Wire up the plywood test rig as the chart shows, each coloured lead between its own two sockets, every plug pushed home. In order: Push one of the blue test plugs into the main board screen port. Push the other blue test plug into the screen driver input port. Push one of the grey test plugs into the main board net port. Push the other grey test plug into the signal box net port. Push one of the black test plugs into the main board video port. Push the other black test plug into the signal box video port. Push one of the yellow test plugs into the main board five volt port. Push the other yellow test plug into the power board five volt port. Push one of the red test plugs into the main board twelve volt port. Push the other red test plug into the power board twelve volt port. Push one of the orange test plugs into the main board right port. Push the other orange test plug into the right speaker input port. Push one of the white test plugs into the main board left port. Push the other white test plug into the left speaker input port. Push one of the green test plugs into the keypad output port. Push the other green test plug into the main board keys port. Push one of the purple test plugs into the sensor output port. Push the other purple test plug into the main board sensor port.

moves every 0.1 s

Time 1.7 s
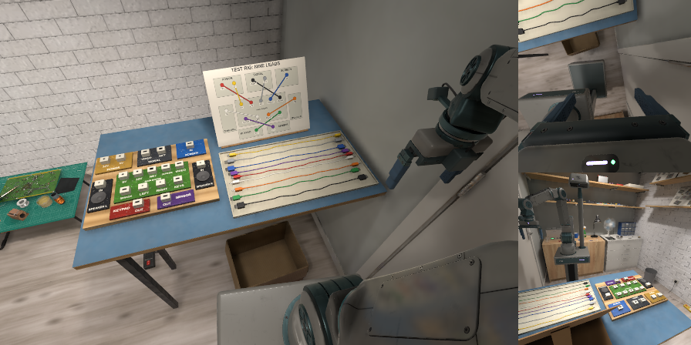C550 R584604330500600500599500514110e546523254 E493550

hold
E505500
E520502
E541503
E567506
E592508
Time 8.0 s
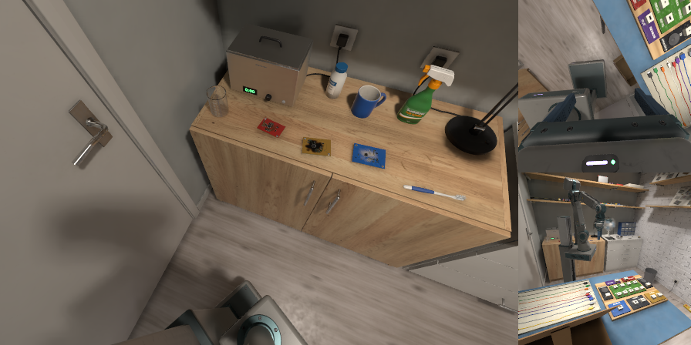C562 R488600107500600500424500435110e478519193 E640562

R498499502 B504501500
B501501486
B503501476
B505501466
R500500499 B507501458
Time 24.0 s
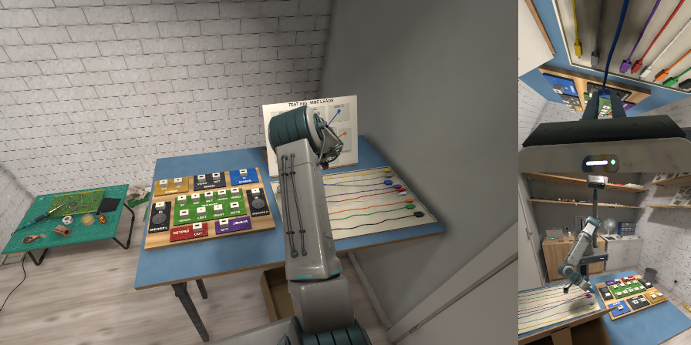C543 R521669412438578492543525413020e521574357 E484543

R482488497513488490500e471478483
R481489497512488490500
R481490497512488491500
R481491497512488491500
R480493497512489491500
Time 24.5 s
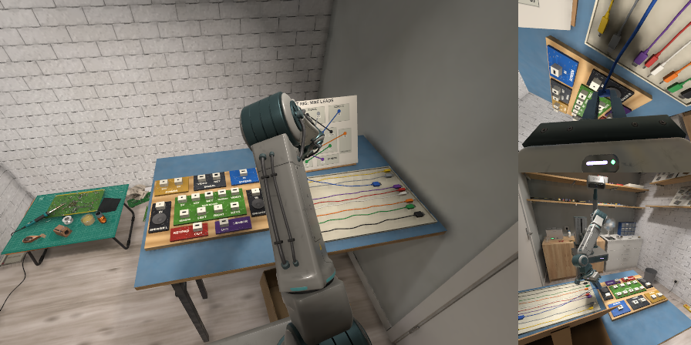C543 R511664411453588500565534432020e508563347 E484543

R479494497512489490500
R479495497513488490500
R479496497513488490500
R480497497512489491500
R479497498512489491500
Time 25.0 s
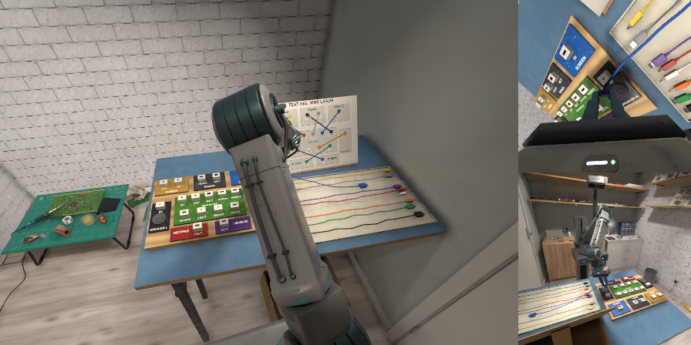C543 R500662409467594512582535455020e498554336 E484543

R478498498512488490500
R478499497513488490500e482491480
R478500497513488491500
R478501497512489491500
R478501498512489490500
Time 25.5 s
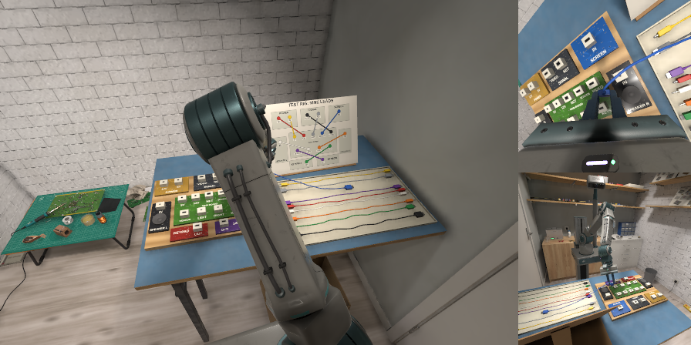C543 R488662408479594528595527482020e490550326 E484543

R478500498513488490500
R477500498513488491500
R477500498512489491500
R476500497512489491500
R474501498513488490500
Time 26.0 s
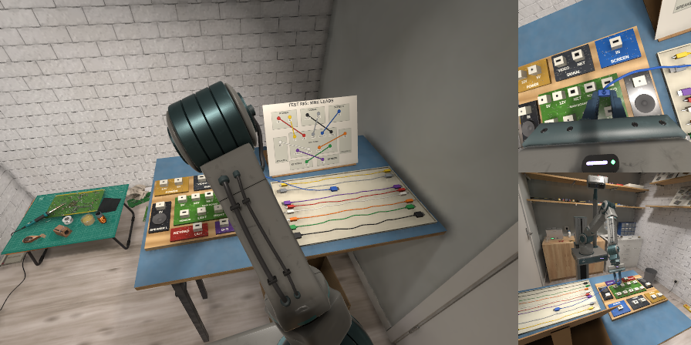C543 R476662406486588546599512507020e487547320 E484543

R474501500512488491500
R473505507510491493500
R474508513507494495500
R482512514
R491512511
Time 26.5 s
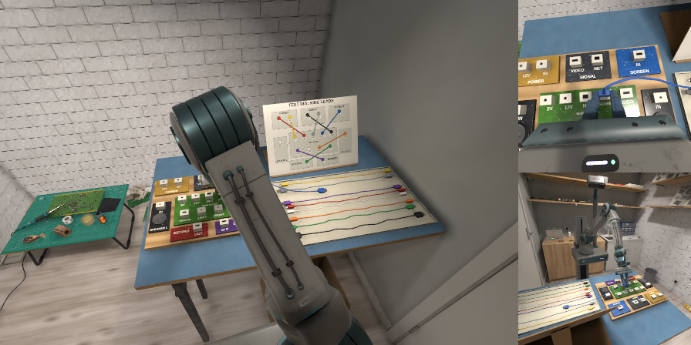C543 R465666411489583555598500520020e487549323 E484543

R499508507
R501504504
R499501501500499500500
hold
R501500500
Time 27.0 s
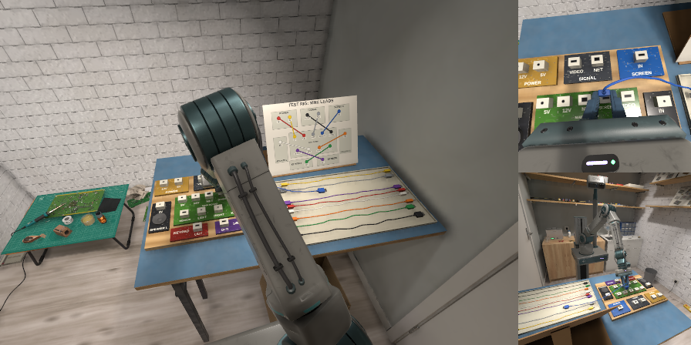C543 R464668412488582555598500520020e488551327 E484543

hold
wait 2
R500501500
R500503499
R501505498
R502505498
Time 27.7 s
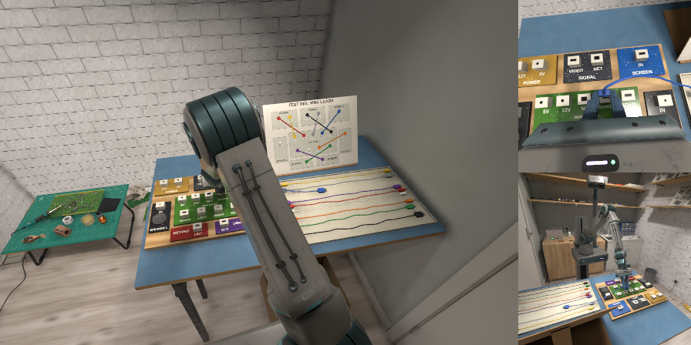C543 R464669412489582555598500520020e490551328 E484543

R501504499
R501504499
R501505499
R501506499500499501500
R500505499
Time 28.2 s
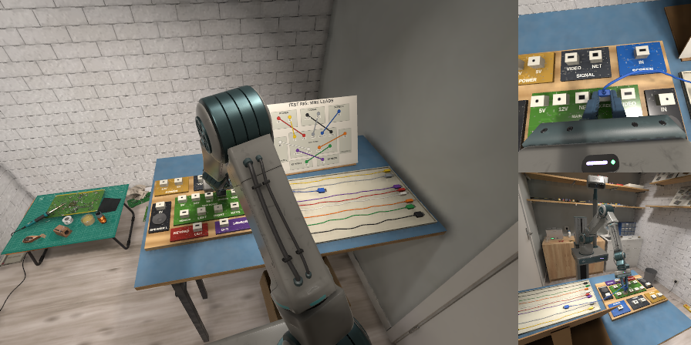C543 R465671411488582555598500520020e494552332 E484543

R500505500
R499505499
R500506500
R501507500
R501508500
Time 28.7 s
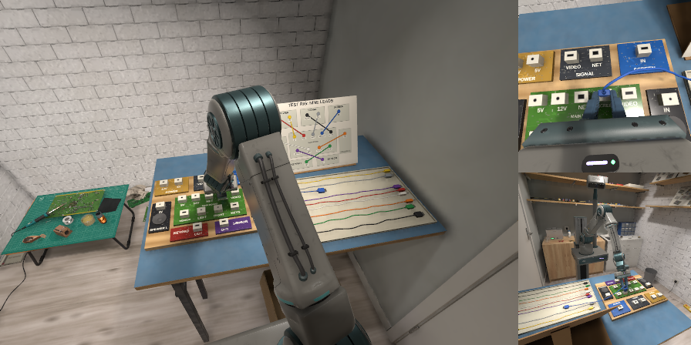C543 R464673411487582556598501521020e496553335 E484543

R500509500
R500511500
R500512500
R500509500
hold
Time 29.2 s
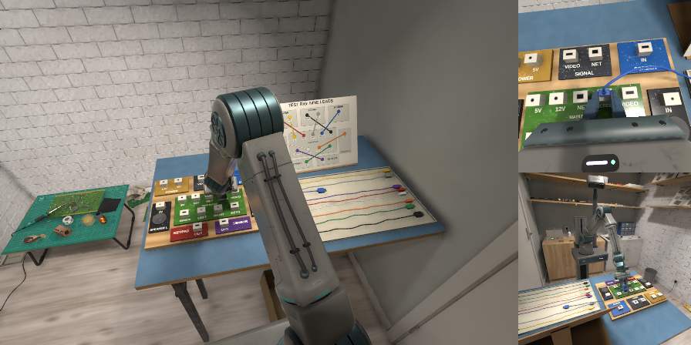C543 R464675412487581557598501521020e497554337 E484543

R500506500
R500504500
R500502500
R500501500
hold
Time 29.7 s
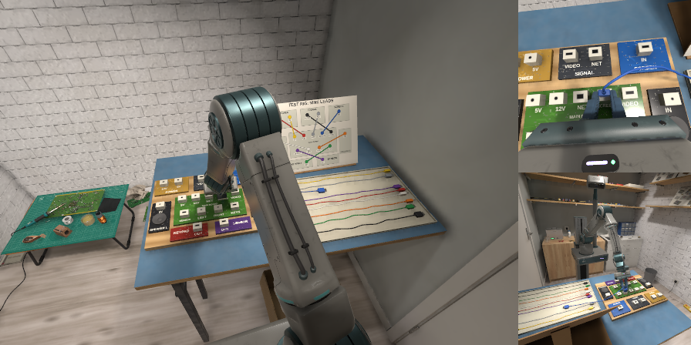C543 R465675411487582556598501521020e496554335 E484543

hold
R501501500499500500510
hold
hold
R500500500
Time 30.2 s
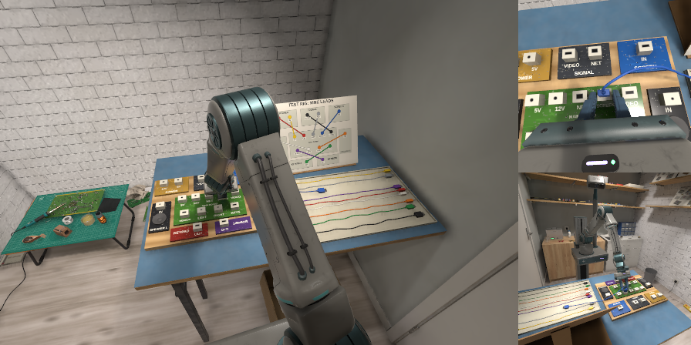C543 R465675411487582555598501521030e496554335 E484543

R500495498500500499500
R501485495499499498500
R502478492498498498500
R504475493498498497500
R506475495498497497500
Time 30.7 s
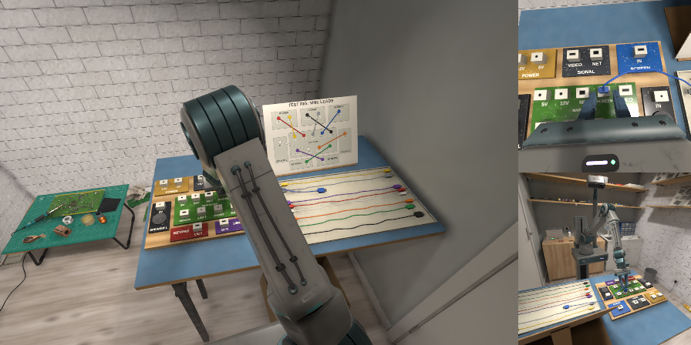C543 R466667409489584553597498523030e486550324 E484543

R505475494498497496500
R513478496496496494496e480499475
R520482498493493491500e486502485
R529488501491491488500
R531493503490490487500
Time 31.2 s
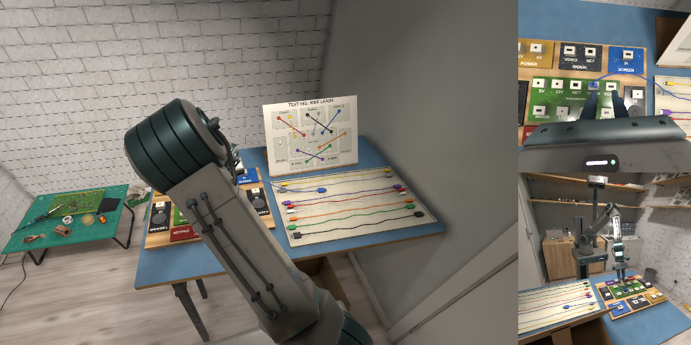C543 R474657407495590544593489534026e476549313 E484543

R531496504490489487500
R531496505491489487500
R532496505491490487500
R531496504490490487500
R531497504490490487500
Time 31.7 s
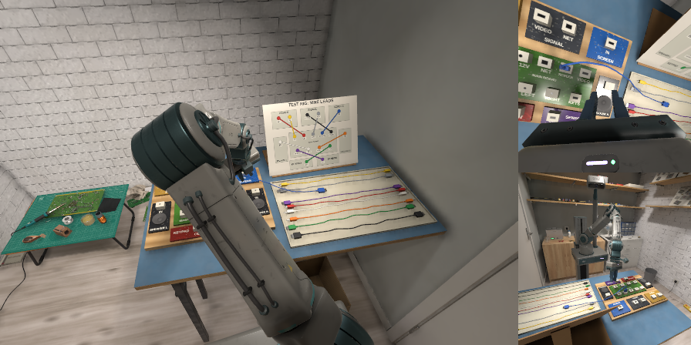C543 R491654409510595528580476555026e476553318 E484543

R531497505490490487500e497512514
R531498505491490487500e497513514
R531499505491490488500e499513515
R532500505491490488500
R531501505490489487500
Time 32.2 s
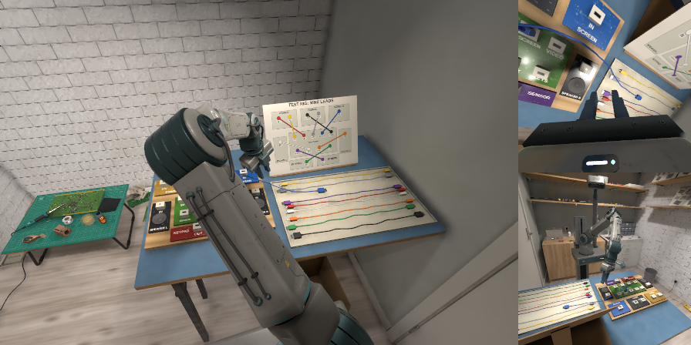C543 R507654412527595516562470573026e476559326 E484543

R530503505490489487500
R530504505491490487500
R531505505491490487500
R531505505490490487500
R530506506490490487500
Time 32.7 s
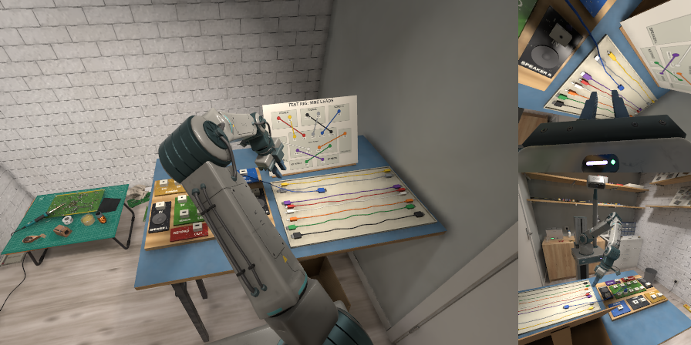C543 R523656415547588507539472588026e476567334 E484543

R530507506491489487500e497521514
R530508506491489487500e496522513
R529509506491490487500e498522513
R529509506491490488500e499522513
R529509506491489488500
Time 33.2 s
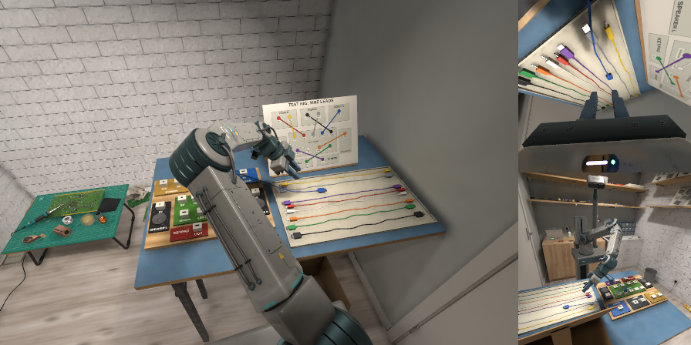C543 R539660418565576503516482597026e475578341 E484543

R529509506491489487500
R529511507491490487500
R528515507491491488500
R526520506492491490500
R520524504495493492500
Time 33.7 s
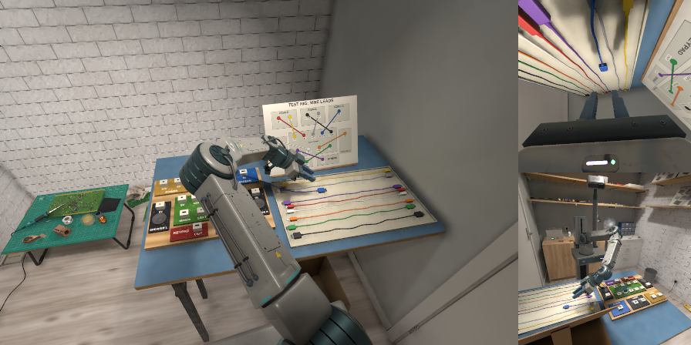C543 R554667422579561505496497600026e475591347 E484543

R514526503497496495500
R509525502
R506521501
R503515500
R501508500
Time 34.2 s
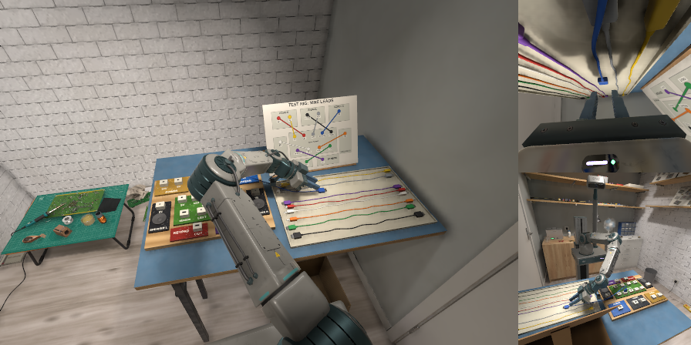C543 R558679423582557507492500600026e477601351 E484543

R501503500
hold
R500501499
hold
R500500500
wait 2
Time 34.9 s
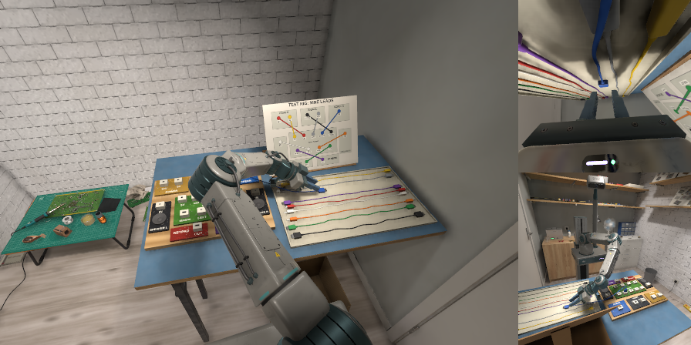C543 R559680423582558507492500600026e477602351 E484543

R501500500500499500500
R502502500
R504503499500499500500e498505500
R505503499500498500500
R504503500
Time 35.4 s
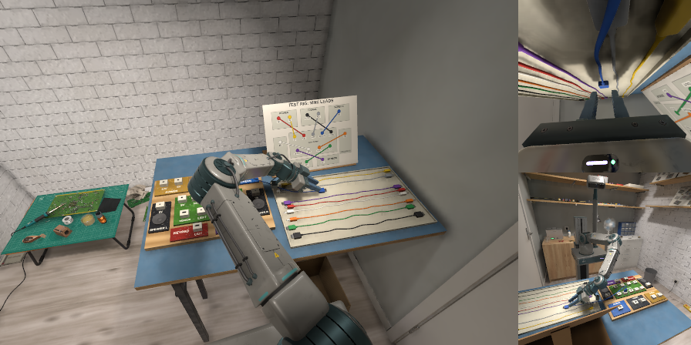C543 R560681423581557508490500600026e476603351 E484543

R503503500500498500500
R504503500
R504503500
R505503500
R505503500
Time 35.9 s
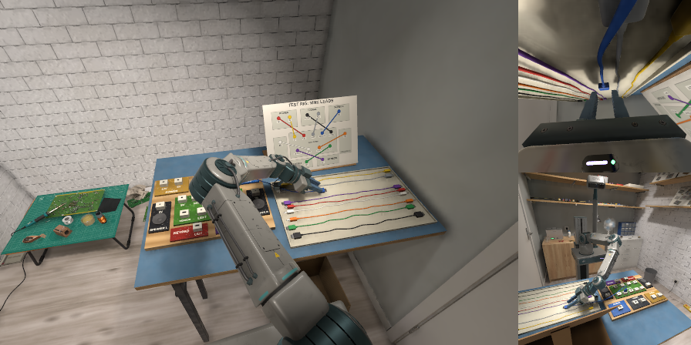C543 R562683423581557509489500599026e477604352 E484543

R504502500
R504503500
R504503501
R503504501
R502504500
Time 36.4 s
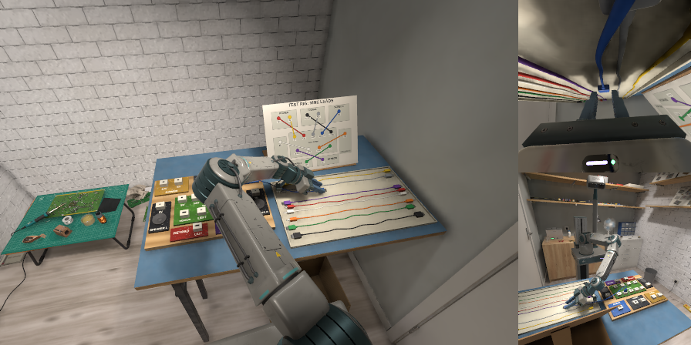C543 R564684423581557509489500599026e478605353 E484543

R501505500
R501505500
R500505500
R500504500
R500500500
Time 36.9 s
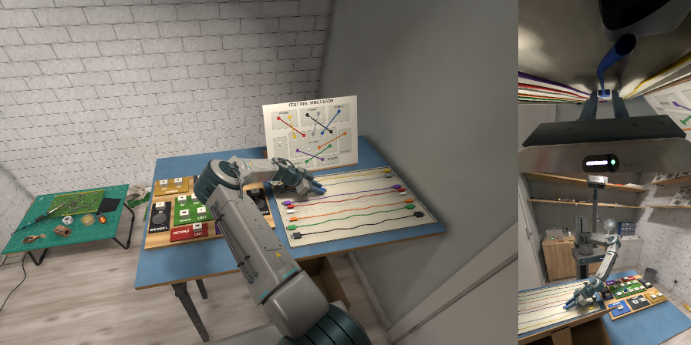C543 R565686423581557510489500599026e478607353 E484543

hold
hold
hold
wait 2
R500500500500500500474
hold
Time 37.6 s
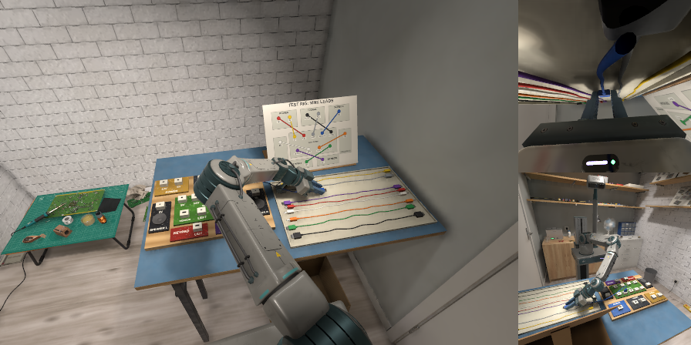C543 R564686423581557510488500599020e478607353 E484543

hold
hold
R499490500502502503500
R498480500504504506500
R493472500506507509500
R488473500508510511500
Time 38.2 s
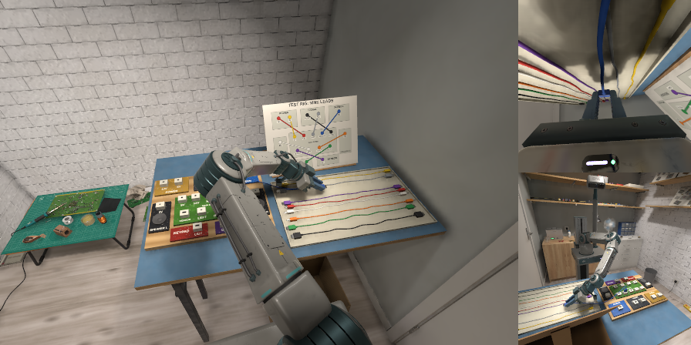C543 R563679423577563508494494600020e480598353 E484543

R483476501509511512500
R480480501509511513500
R478483501509510513500
R478485502509510512500
R478486502509511512500
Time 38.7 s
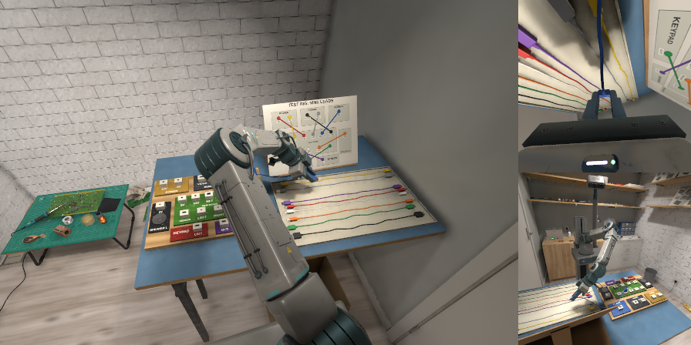C543 R552669424563578506516479596020e484582349 E484543

R477485503509511513500
R477486503509510513500e505480492
R476488503509510513500e503483492
R475491503509511513500
R474492503509511513500
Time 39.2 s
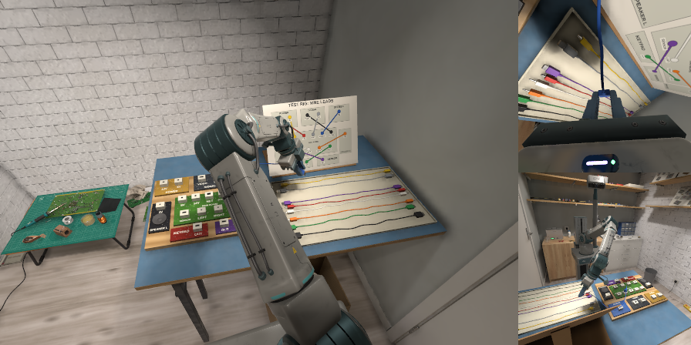C543 R541663425547588509538471588020e487572345 E484543

R474493504509510513500
R473494504509510512500
R473495504509510512500
R473496504510510513500
R473497505510510513500
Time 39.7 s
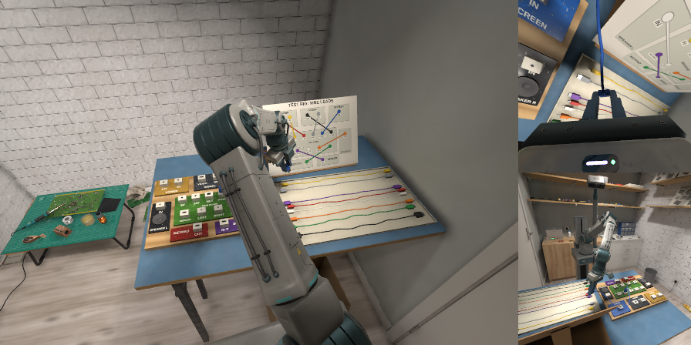C543 R526659427527595518562469572020e489565341 E484543

R472498505509511513500
R471499505509511513500
R472500505509510513500
R473501505509510512500e499493493
R472501505509510512500e498494493
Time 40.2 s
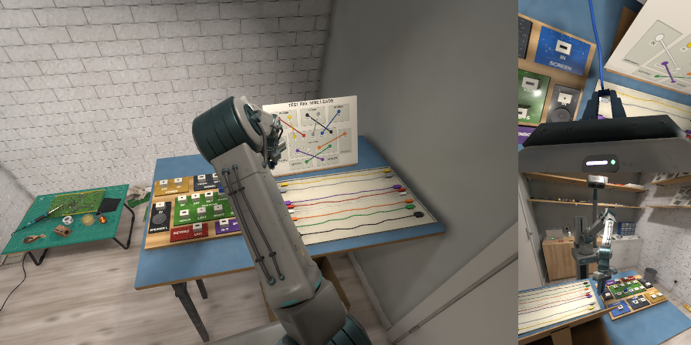C543 R511659430509595530581475553020e489560337 E484543

R471501505510510513500e500493493
R472501506510510513500
R472501506510510513500
R471502506509511513500
R471504507509511512500
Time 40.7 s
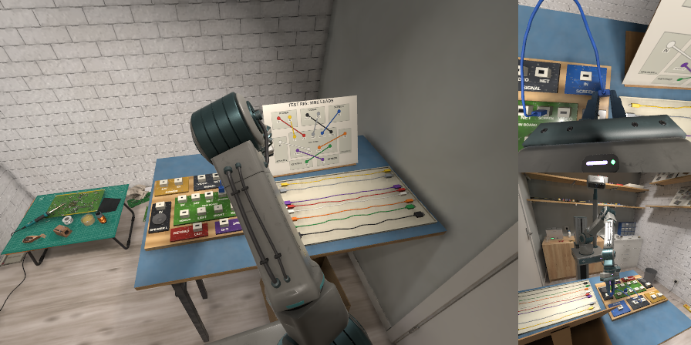C543 R496660432495589546594489532020e490557334 E484543

R471507509509510512500
R475515513507507510500
R481521515505505507500
R488522514
R494516510
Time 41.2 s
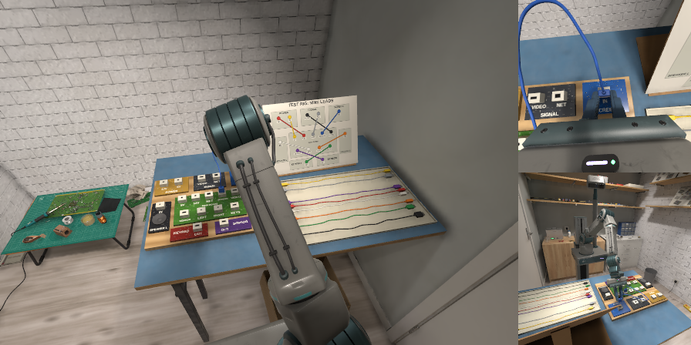C543 R484668438489582556598500520020e493561340 E484543

R498508506
R500505503
hold
hold
hold
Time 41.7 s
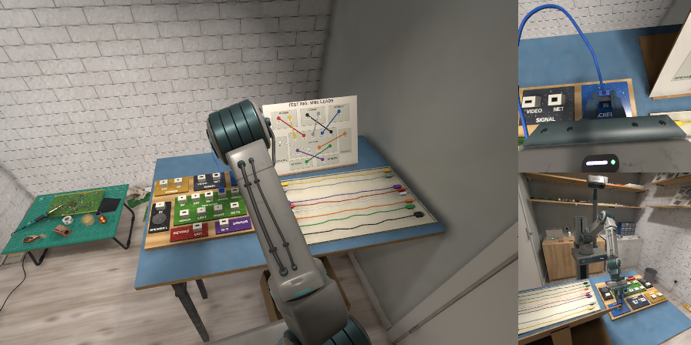C543 R484670440488582556598500520020e493563342 E484543

hold
R500500500
hold
hold
R500501500
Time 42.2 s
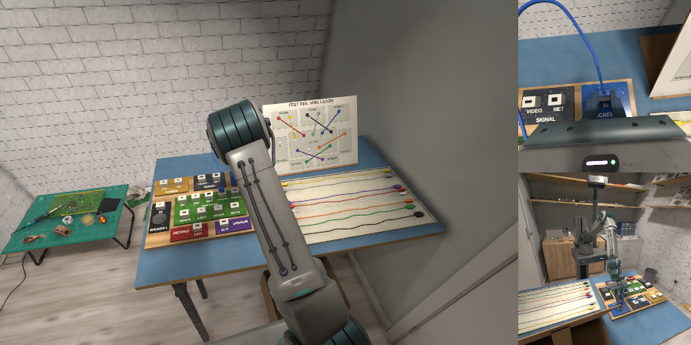C543 R484670440488582556598500520020e493564342 E484543

R500503501
R500504501
R500505500500499501500
R500505500
R500504500
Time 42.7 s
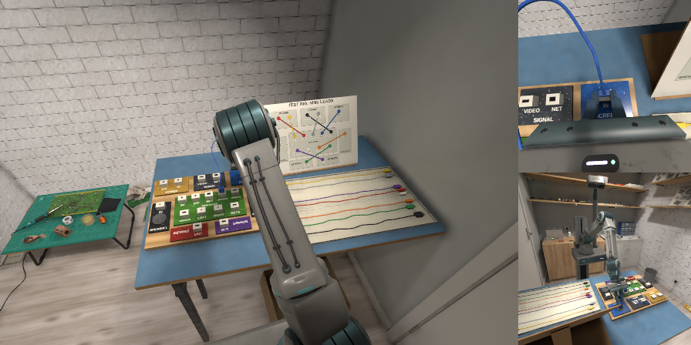C543 R484673441487582556598501521020e495564344 E484543

R499505500
R499506500
R500507500
R500509500
R500510500
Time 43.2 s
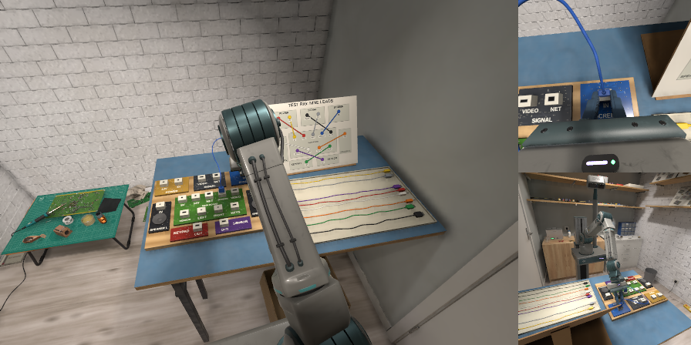C543 R483674441487581557598501521020e497564346 E484543

R500511501
R500512501
R500510500
R500508500
R500506500
